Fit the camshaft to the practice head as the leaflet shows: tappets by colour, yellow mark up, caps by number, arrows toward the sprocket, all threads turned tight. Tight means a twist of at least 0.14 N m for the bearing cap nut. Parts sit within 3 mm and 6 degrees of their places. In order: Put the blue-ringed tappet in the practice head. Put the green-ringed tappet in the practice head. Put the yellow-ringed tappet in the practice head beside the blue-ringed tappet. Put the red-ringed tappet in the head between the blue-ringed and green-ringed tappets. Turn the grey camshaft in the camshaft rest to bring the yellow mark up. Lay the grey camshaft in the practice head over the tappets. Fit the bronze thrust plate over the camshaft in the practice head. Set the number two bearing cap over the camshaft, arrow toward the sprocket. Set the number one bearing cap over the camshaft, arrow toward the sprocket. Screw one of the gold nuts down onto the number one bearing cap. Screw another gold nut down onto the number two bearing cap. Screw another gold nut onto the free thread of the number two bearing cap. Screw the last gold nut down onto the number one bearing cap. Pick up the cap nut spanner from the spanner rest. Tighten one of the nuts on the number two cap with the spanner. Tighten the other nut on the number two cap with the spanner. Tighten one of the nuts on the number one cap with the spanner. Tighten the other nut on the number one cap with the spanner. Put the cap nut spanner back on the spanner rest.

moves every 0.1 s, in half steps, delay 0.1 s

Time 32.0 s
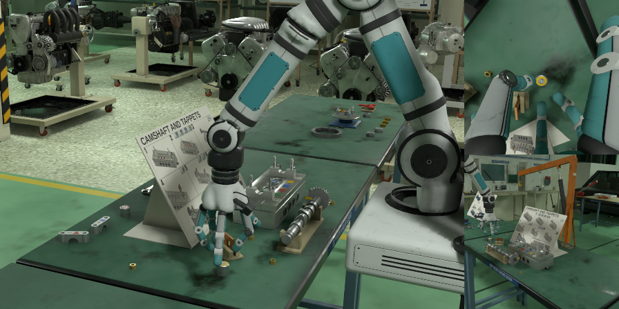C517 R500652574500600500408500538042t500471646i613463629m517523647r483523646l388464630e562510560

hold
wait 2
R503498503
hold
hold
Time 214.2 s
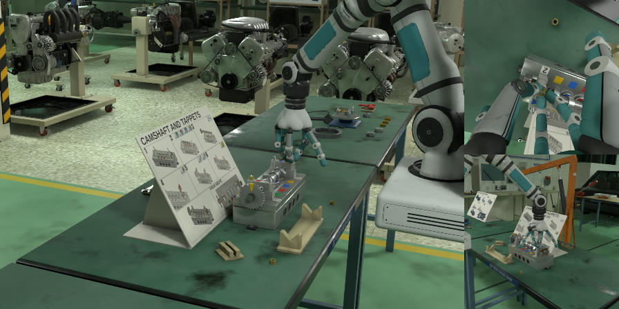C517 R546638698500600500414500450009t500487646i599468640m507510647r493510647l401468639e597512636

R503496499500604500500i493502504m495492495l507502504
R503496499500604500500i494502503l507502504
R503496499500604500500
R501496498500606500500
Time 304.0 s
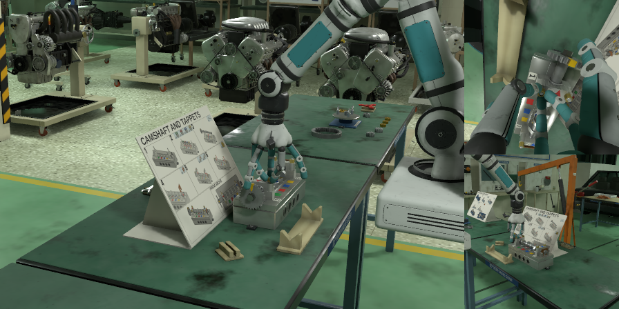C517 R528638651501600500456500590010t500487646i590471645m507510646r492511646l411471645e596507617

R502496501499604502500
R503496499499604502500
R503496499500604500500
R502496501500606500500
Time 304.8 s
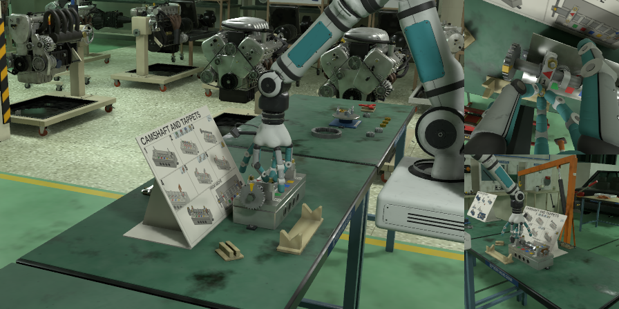C517 R528638651500600500589500546010t500488646i590471645m507510646r492511646l411471645e596507617

R502496501500604500500
R502496501500592500500
R502496501500554500500
hold
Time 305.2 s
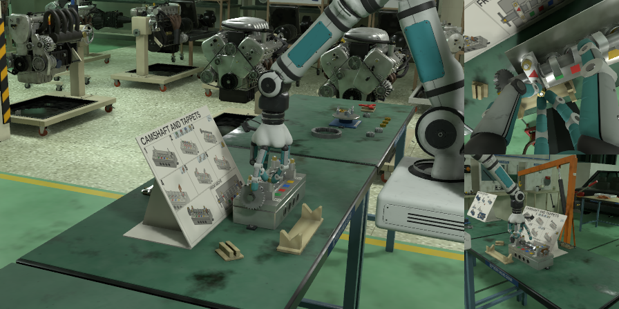C517 R529638651500600500598499478010t500487646i590471645m507510646r492511646l411471645e596507617

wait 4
R502494501
hold
hold
Rt500507496m494495496r505493496
R503496499502494501500t500503498m497498498r502497498
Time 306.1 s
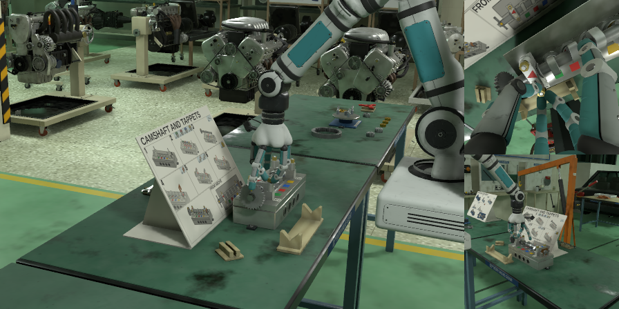C517 R529638651501600500597499476010t500488646i590471645m507510646r492511647l411471645e596507617

R503496499502482501500t500499500m501500500r500500499
R502496501500464500500r500501500
R502496501498436499500m501501500r500501500
R502498501500412500500t500499500r499501500
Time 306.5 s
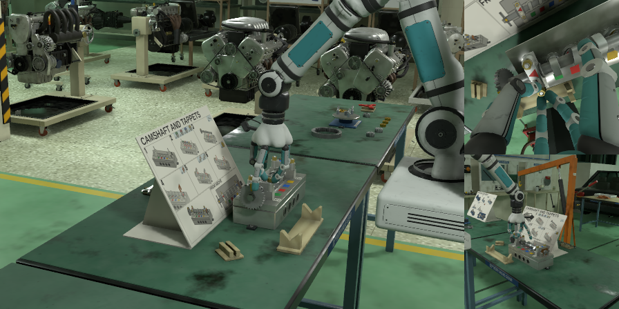C517 R529638651500600500599500490012t500486646i590471645m508511647r491512647l411471645e596507617

R503500499500400500500t500498500i502500499m501502500r498502500l498500499
R503498499500396500500t500498500
R502498501500396500500
R504498501500396500500i503499498m501501500l497499498
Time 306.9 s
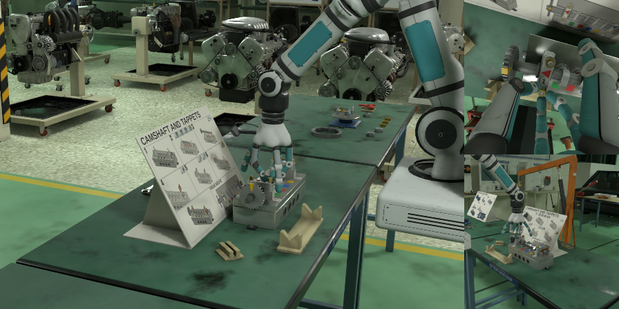C517 R528637651500600500583499557016t500484646i591471644m509513647r490513647l410471644e596507617

R504500501498396499500i511496493m501501500l490496494
R502498501498396499500i515494490l488496493
R502498501500396500500t500499501i515495490l485495490
R503498499499396502500i511496492l490497493
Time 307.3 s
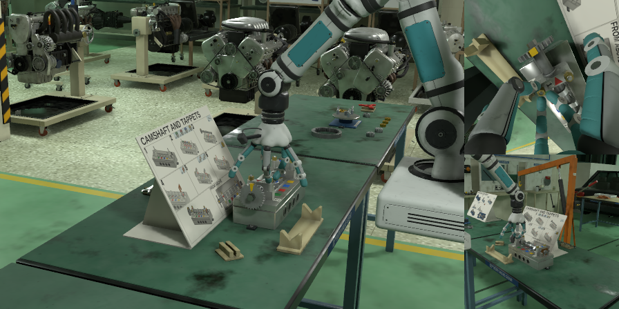C517 R528638651501600500520500598018t500484646i600468639m510514647r490514647l401468639e596507617

R503498499500396500500i507498494l493498495
R504498501500396500500l495498496
R502498501500396500500i502499498l496498496
R502498501500396500500l497499497
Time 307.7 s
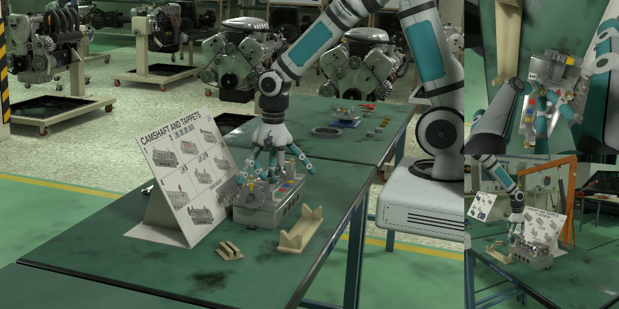C517 R528637651500600500445500584019t500483647i611464631m510514647r490514647l390464632e596507617

R502498501500396500500
R502498501500396500500
R502498501500398500500
R502500501500398500500
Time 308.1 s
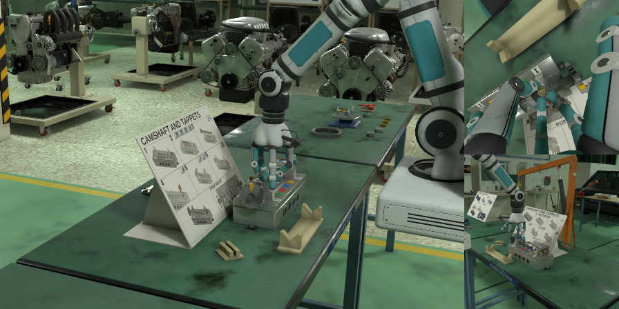C517 R528637651500600500402500522019t500483647i612463629m510514647r490514647l388463629e596507617

R504500500500396500500
R504498500500396500500
R502498501500396500500
R502498501500396500500
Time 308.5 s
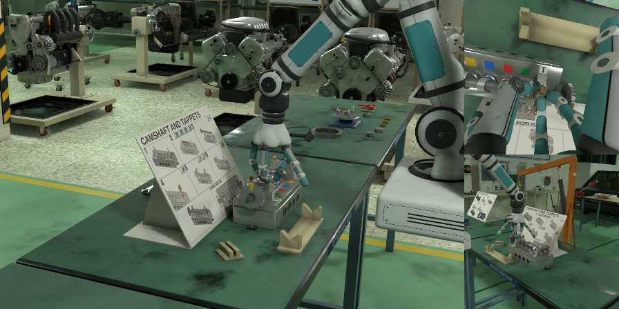C517 R529638651500600500415500448019t500483647i612463629m510514647r490514647l388463629e596507617

R502498501500396500500
R502498501500396500500
R502498501500396500500
R504498500500396500500
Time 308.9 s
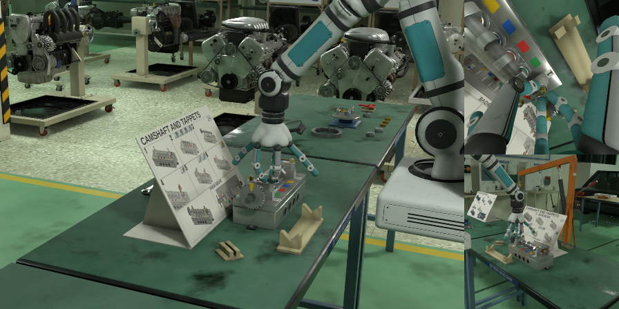C517 R528637651500600500475500403019t500483647i612463629m510514647r490514647l388463629e596507617

R504498500500396500500
R502498501500396500500
R502498501499398502500
R502498501499424502500
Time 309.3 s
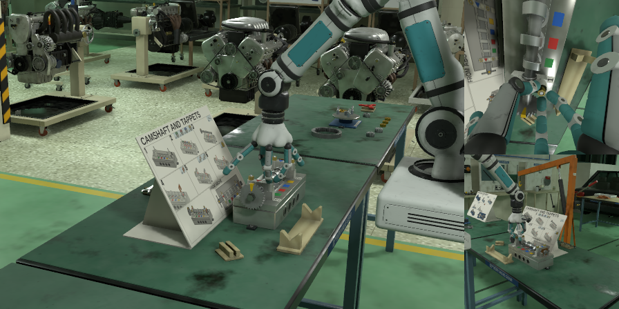C517 R528637651501600500550500413019t500483647i612463629m510514647r490514647l388463629e596507617

R504498501500464500500
hold
hold
hold
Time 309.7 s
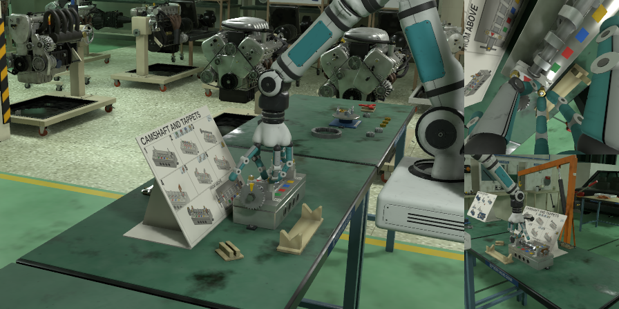C517 R529637651500600500577500436019t500483647i612463629m510514647r490514647l388463629e596507617

hold
hold
R503500499
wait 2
Rt500501500r501499500
Rt500505500m498497500r503497500
R502500501500502500500t500506500m497496500r503496500
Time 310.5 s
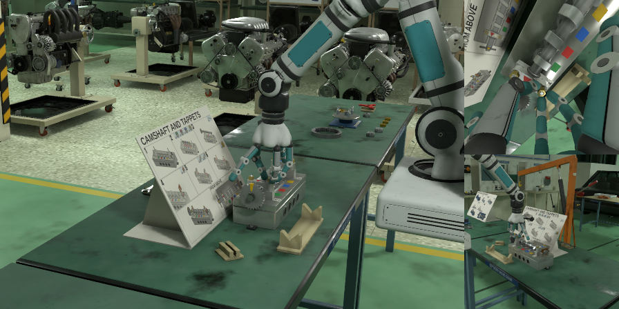C517 R529638651500600500576500436018t500483647i612463629m510514647r490514647l388463629e596507617

Rt500506500m497496500r503495500
R504498501500504500500t500501499m497495499r503495499
R504498501500514500500t500504498m498497498r502498498
R504500501500528500500t500508495i498501502m497495496r504496496l501500501
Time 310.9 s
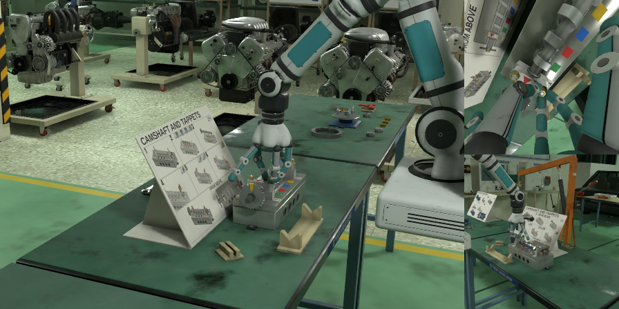C517 R528638651501600500575500434011t500487648i612463629m508511648r492511648l388463629e596507617

R502500501499558502500t500512494i494502505m495493495r505494495l504501503
R502498501499588502500t500512493r505492495l506502505
R504498500500602500500t500511494i494502505m494493495l506502505
R504498500500604500500i494502505m494492495l506502505
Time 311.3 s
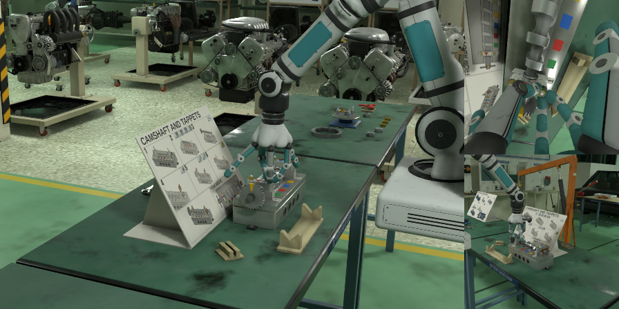C517 R528638651500600500543500410010t500488647i608465633m508511647r493511647l391464632e596507617

R503498499500604500500i494502505m495492495l506502505
R503498499500606500500i494502504l506502504
R502498501500606500500i494502504l506502504
R502498501500604500500i494502504l506502504
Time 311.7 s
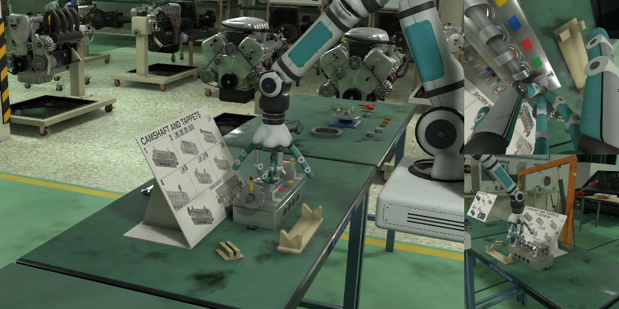C517 R529638651500600500467500406009t500488647i601467639m507511647r492510647l398467637e596507617

R502498501500604500500i493502504l506502504
R502498501500604500500l506502504
R503496499500604500500l506502503
R503496499500604500500i497501502l506502503
